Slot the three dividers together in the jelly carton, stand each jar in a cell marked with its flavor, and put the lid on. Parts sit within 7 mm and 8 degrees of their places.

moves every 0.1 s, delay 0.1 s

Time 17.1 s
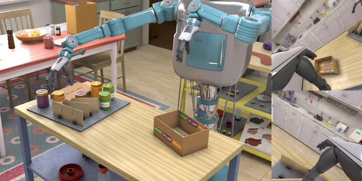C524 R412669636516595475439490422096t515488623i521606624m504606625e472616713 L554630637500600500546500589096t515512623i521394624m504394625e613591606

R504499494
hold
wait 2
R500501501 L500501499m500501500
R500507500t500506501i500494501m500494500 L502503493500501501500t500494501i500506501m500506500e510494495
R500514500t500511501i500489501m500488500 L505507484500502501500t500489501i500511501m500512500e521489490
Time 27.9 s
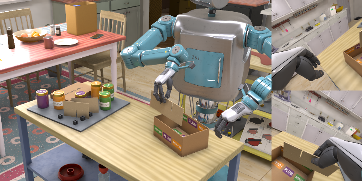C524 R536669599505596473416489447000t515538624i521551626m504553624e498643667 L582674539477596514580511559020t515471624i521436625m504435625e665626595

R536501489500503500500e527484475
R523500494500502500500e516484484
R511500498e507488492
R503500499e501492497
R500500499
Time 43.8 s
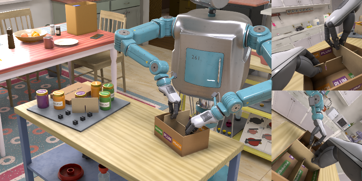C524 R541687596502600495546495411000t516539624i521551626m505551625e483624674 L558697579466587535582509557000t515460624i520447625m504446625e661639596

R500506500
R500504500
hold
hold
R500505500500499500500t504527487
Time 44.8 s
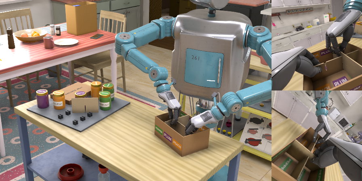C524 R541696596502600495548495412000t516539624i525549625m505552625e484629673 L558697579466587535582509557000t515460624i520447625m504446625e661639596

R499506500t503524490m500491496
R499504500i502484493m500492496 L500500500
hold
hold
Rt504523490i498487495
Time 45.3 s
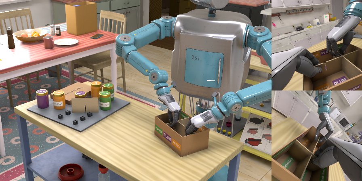C524 R541697596502600495547495412000t516538624i523550625m504551625e484629673 L558697579466587535582509557000t514460624i520447625m504446625e661639596

hold
Rt502518493i497491496m500495497 Lt500494498i500504498
Rt500506498i498497499m500498499 Lt500498500i500501500m500501500
Rt500499500i499500500m500501500 L500500500t500501500i500499500m500499500
Rt500499500i500501500m500501500 Lt500501500i500499500m500498500
Rt500498500i500501500m500502500 Lt500502500i500498500m500498500
R500502500t500498500i500503501m500503500 Lt500502500i500497500m500497500
Rt500495500i501507500m500507500 Lt500506500i500494500m500494500
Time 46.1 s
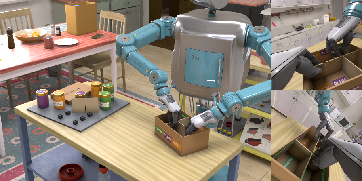C524 R541697596502600495547495412002t516535624i523550625m504553625e485630673 L558697579466587535582509557003t514462624i521445625m504444625e661639596

Rt500491500i501517499m500509500 Lt501506500i500494500m500494500
Rt500494500i499515500 Li500495500
Rt500498500i498508500
Rt500503500i498500500
Lt500501500
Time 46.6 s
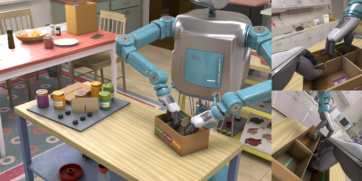C524 R541698596502600495547495412020t516528624i522565626m504562625e485630673 L558697579466587535582509557016t515468624i521438625m504437625e661639596

R500498500 L500499500
R500491500i499499500 L501492498
R500483500 L502484496
R499472501e496480501 L503476494
R495464503t500498500i500502500m500502500 L505471491t500504500i501496500m500497500
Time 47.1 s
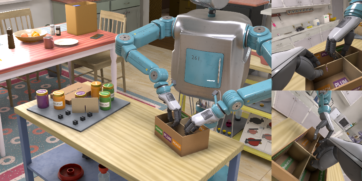C524 R541693597502600495547495412017t516531624i521563625m504562625e483625674 L559692578466587535582509557017t515469624i521438625m504437625e662636596

R483469510500502500500 L510472483498500498500t500509500i501491500m500491500
R469481518500504500500 L515476473496500497500t500514500i500486500m500486500
R459492524499505500500 L519481464494499497500t500517500i500483500m500484500e505487498
R455499527499505499500 L522486459493499496500t500518500i500482500m500482500e503489499
R455501527500505499500 L524489457493500495500t500518500i500482500m501482500e500492499
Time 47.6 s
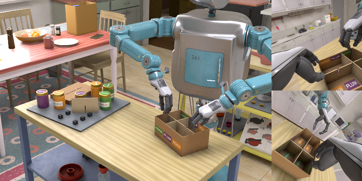C524 R527681605501600494542494409021t515529624i521565625m504564625e473619689 L566680564469591528582510557049t515485624i521421625m504421625e665629595

R455501527500506500500 L524489457493500496500t500515500i500486500m501485500e498494498
R454502527500506500500 L522489458493499496500
R454502527500505500500 L521490462493499496500m500496500
R454501527500505500500 L515492472495500497500
R454501527499506500500e495497540 L510496482497500498500
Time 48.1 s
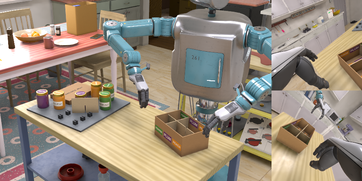C524 R502682619502600493533493406021t515529624i521565625m504564625e465619712 L579674542476596517582511556084t515503624i521404625m504404625e663627594

R454501527499506499500e497496539 L505498491498500499500
R454501527500506500500 L502499496
R454502527500505500500
R455502527500505500500
R454502527500506500500
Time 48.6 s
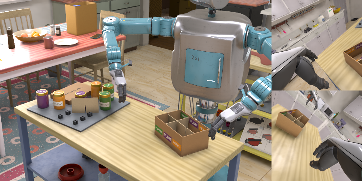C524 R477683634502600491522491403021t515529624i521565625m504564625e465619732 L581673538477596515582511556084t515503624i521404625m504404625e662627594

R454501527499506500500
R454501527499505500500
R454501526500505500500
R456502526500505500500
R460501524499505500500
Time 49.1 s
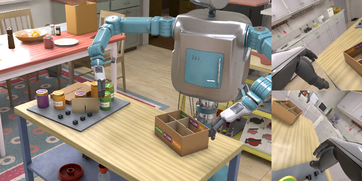C524 R452683648501599490512490401021t515529624i521565625m504564625e467619743 L581673538477596515582511556084t515503624i521404625m504404625e662627594

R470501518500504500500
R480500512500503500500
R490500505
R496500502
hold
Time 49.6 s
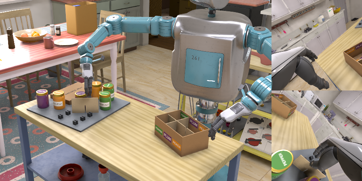C524 R440683655501599489507489401021t515529624i521565625m504564625e468620745 L581673538477596515582511556084t515503624i521404625m504404625e662627594

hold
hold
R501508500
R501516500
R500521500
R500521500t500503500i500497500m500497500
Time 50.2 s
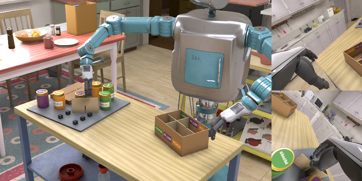C524 R440688655501599489507489401021t515529624i521565625m504564625e467621744 L581673538477596515582511556084t515503624i521404625m504404625e662627594

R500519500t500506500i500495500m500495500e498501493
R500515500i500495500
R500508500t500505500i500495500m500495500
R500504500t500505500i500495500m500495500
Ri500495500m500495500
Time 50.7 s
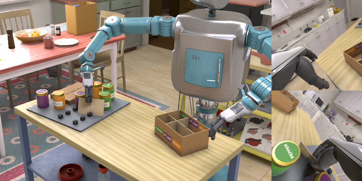C524 R440695655501599489507489401008t516535625i521559626m504558625e467621741 L581673538477596515582511556084t515503624i521404625m504404625e662626594

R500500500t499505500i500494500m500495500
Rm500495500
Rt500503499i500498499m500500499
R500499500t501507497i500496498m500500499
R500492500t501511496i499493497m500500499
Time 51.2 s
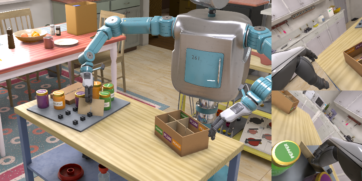C524 R440695655501599489507489401001t515538625i521555626m504553625e467621741 L581673538477596515582511556084t515503624i521404625m504404625e662626594

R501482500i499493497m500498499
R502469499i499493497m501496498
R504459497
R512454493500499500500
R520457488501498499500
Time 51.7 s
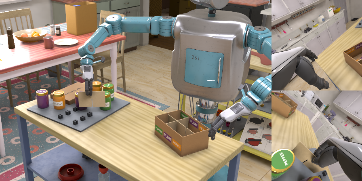C524 R442681654501599489507489401000t515540624i521554625m505554625e468618746 L581673538477596515582511556084t515503624i521404625m504404625e662626594

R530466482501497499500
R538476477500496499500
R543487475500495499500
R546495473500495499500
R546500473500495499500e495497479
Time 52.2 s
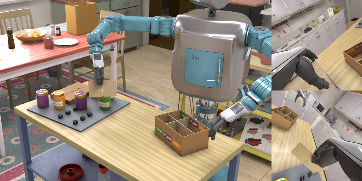C524 R461667644502599490514490401000t515540624i521554625m505554625e467617741 L581673538477596515582511556084t515503624i521404625m504404625e662626594

R546501473500494499500e495496476
R547501473500494499500e495495472
R547502472500495499500e496498470
R546501472500495499500e498498465
R546501473500495499500
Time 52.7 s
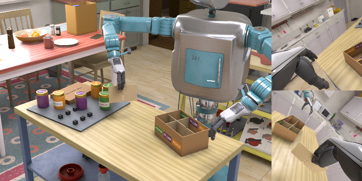C524 R486667629505599491523490403000t515540624i521554625m505554625e465615725 L581673538478596515582511556084t515503624i521404625m504404625e662626594

R547501474500495499500t502509497i500494498
R547502473500495498500
R546501472500495499500e506498458
R546500473500495499500e509497457
R546500473500495499500e513498456
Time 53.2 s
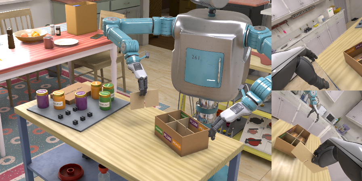C524 R512668614507599492532490406000t516540624i521554625m505554625e467614702 L581673538477596515582511556084t515503624i521404625m504404625e662627594

R546501473500495499500e516500457
R546502473499495499500e519501457
R546502473499495499500
R546501473500495499500
R546500473500495499500
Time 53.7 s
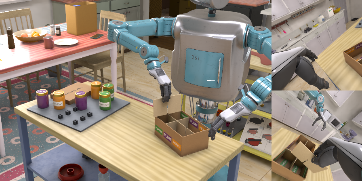C524 R537669600510599493541490409000t516540624i521554625m505554625e479615679 L581673538477596515582511556084t515503624i521404625m504404625e662626594

R545500474500495499500
R541501476500495499500t503508497m500495498e530501468
R531501482
R520500488499498500500
R509500495
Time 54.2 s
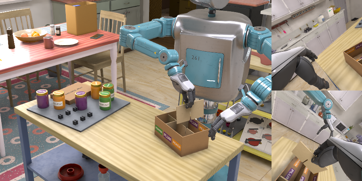C524 R558669588511599495548490413000t516540624i521554625m505552624e492616664 L581673538477596515582511556084t515503624i521404625m504404625e662626594

R503500498
hold
hold
hold
R498500499500499501500
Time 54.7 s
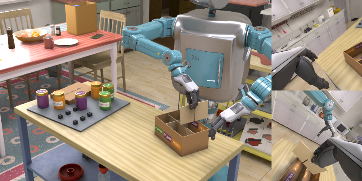C524 R559669587511599494548490413000t516540624i521554625m505552624e493616664 L581673538477596515582511556084t515503624i521404625m504404625e662626594

R497501498499498502500
R496501498499498503500
R495501497500497503500
R495501497500497503500
R495502497499497504500
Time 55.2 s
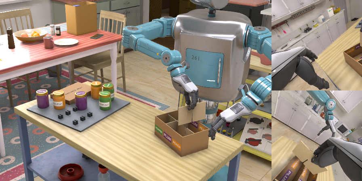C524 R557670586507600494553491416000t516540624i521554625m505552624e494616663 L581673538477596515582511556084t515503624i521404625m504404625e662626594

R495502497499497504500
R495501497499497504500
R494501497499497503500
R494502497499497503500
R495502498500497503500
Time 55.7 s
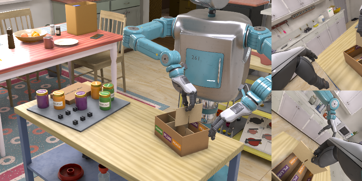C524 R554670584501600492558493419000t516540624i521554625m505552624e494616663 L581673538477596515582511556084t515503624i521404625m504404625e662626594

R497502498500498503500
R499503498
R500505500
R502505502
R503504502
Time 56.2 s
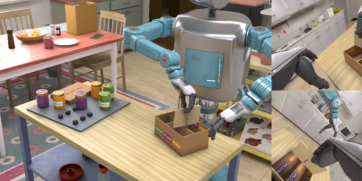C524 R553672584498600492560495420000t516540624i521554625m505552624e495616662 L581673538477596515582511556084t515503624i521404625m504404625e662626594

R502505500501500498500
R499506499502499496500t501508498
R497506499502500496500
R497506499501500498500
R498505499
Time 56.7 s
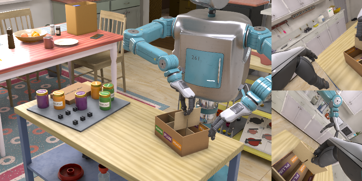C524 R553675584503600494560494420000t516540624i521554625m505552624e495620663 L581673538477596515582511556084t515503624i521404625m504404625e662626594

R499504499500500499500
R499503499
hold
R500501500
hold
hold
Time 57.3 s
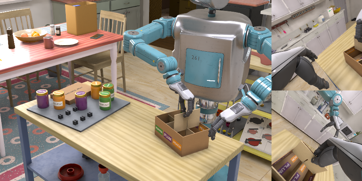C524 R553677583504600495560493420000t516540624i521554625m505552624e495621663 L581673538477596515582511556084t515503624i521404625m504404625e662626594

hold
R500501500500500501500t502515494i499489496m500494497
R500503500t503524489i498484493m500491495
R500509500499500502500t503526488i498483492e502499499
R500516500i499482491m500490494
R501519501i501481491m501491495
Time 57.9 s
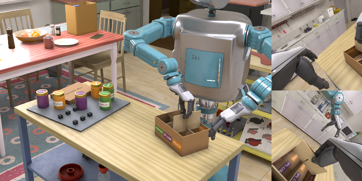C524 R553680583501600494560494420000t516541624i518553625m504551624e495621662 L581673538477596515582511556084t515503624i521404625m504404625e662626594

R500520500
R500516500
R500512500i498483492
R500509500
R500507500
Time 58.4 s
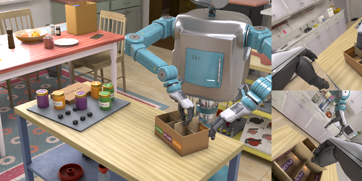C524 R553688583501600494560494420000t517540624i527550624m505553624e496626662 L581673538477596515582511556084t515503624i521404625m504404625e662626594

R500504500i493488495m499489494
hold
R500501500
Ri496485493m502491495
hold
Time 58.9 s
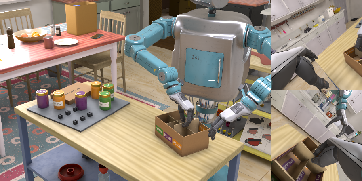C524 R553689583501600494560494420000t516540624i522553626m502551624e496626662 L581673538477596515582511556084t515503624i521404625m504404625e662626594

Ri498483492
hold
hold
R500503499t504523489i501484492m502492495
R500506499501501499500t504522491i501485493m502493496
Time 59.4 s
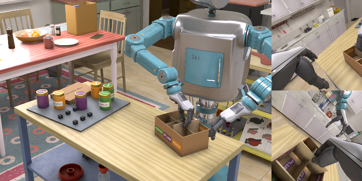C524 R553689583501600494560494420000t515540624i518553625m504551624e497626662 L581673538477596515582511556084t515503624i521404625m504404625e662626594

R500513499i502485493m501493496
R500518499t503521491
R500517500i502485493
R500515502t500521491i498487494
R501516503t499522490m500496498
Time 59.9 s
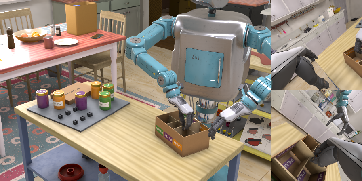C524 R553693582503600493558493419000t519540624i523552625m504551623e498629662 L581673539477596515582511556084t515503624i521404625m504404625e662626594

R501516503
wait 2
R500512502
R500508501e502499498
R501504500
R501501500t500516494i498490496m501497499
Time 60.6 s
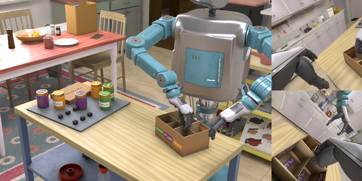C524 R553693582503600494559494419000t518540624i523552625m504551624e498628662 L581673538477596515582511556084t515503624i521404625m504404625e662626594

R501500500t500506499i499497499m500499500
Rt500499500i500501500m500500499
Rt500499500m500501500
Rt500498499i501502499m500502499
Ri501503500m500503500
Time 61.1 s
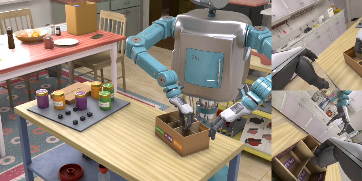C524 R553692582502600495559494419000t518538624i523554625m504552624e498628661 L581673538477596515582511556084t515503624i521404625m504404625e662626594

Rt499495500i500507500m500506500
Rt498494500i500508501m500506501
Rt498496500i498506500m500505501
Rt498498500i498502500m500503501
Ri499500500m500502501
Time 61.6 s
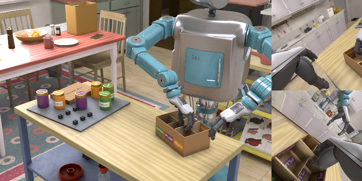C524 R553693582502600495559494420013t517532624i522562625m504560624e498628661 L581673538477596515582511556084t515503624i521404625m504404625e662626594

hold
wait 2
R499500499499501499500
R498500499499502498500
R497500499499504498500
R496500498499504498500
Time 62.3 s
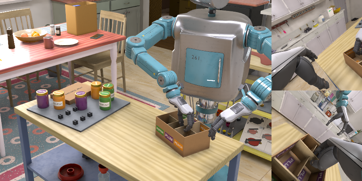C524 R552693582504600494557492418014t516532624i522561625m504561625e497629662 L581673538477596515582511556084t515503624i521404625m504404625e662626594

R496500498499504497500
R497500499499504497500t499501500i500498500m500497500
R498500499499504498500t499504500i500496500m500495500
R498500499499503499500m500495500
Ri500496500m500495500
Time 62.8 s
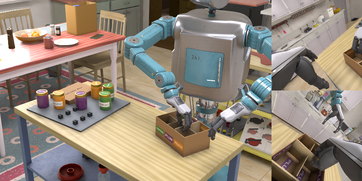C524 R551692581508599491551489414009t515534624i522559625m504558625e495629663 L581673538477596515582511556084t515503624i521404625m504404625e662626594

Rt500503500i500496500m500495500
Rt500503500i500496500m500495500
Rt500503500i500495500
Rt500499500i500495500
Rt501509497i499495498m501497498
